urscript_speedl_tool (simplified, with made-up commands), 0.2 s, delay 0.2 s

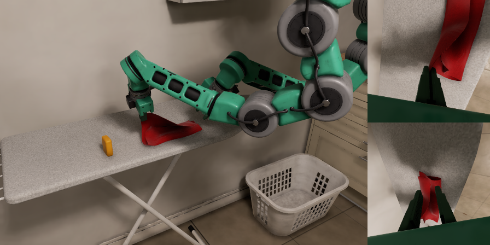R 65 505 1013, -40 85 34, 62 53 -58, 29. L -143 506 971, -2 92 39, 44 36 -82, 2. Base. Camera 1453, 0 47 88, 100 0 0

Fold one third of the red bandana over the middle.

right: speedl(in_tool([-0.039, -0.002, 0.026, 0.13, -0.22, -0.40]), a=5)
right: rq_move(184)
left: speedl(in_tool([0.008, 0.000, -0.016, 0.09, 0.20, 0.02]), a=5)
left: rq_move(255)
set_base([0.000, 0.000, 0.00])
